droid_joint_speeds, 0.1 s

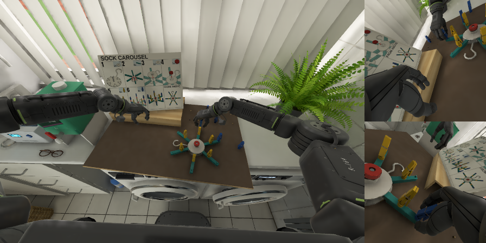R joints 71 35 -88 77 103 -47 -45, 567 -83 49, 1 3 -100, 25 97 3, 25, tips 13 20 105, 19 58 105, 5 58 105, -8 34 55, -18 33 49. L joints 103 60 -121 106 93 -33 -2, 525 220 124, 0 0 -100, -71 70 0, 36, tips 12 -15 104, 20 -63 105, 6 -64 105, -8 -34 55, -18 -33 50. Torso joints 807. Base. Head 2 49. Camera 132 4 583, 65 3 -76, 4 -100 0

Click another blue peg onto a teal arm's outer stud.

[0.18, 0.09, 0.04, 0.20, -0.02, -0.14, 0.20, 0.69, 0.000, 0.000, 0.000, 0.000, 0.000, 0.000, 0.000, 0.000, 0.000, 0.000, 0.000, 0.000, 0.000, 0.000, 0.000, 0.00, 0.00, 0.00, 0.00, 0.00, 0.00, 0.00, 0.56, 0.000, 0.000, 0.000, 0.000, 0.000, 0.000, 0.000, 0.000, 0.000, 0.000, 0.000, 0.000, 0.000, 0.000, 0.000, 0.000, 0.000, 0.000, 0.00, 0.00, 0.00]
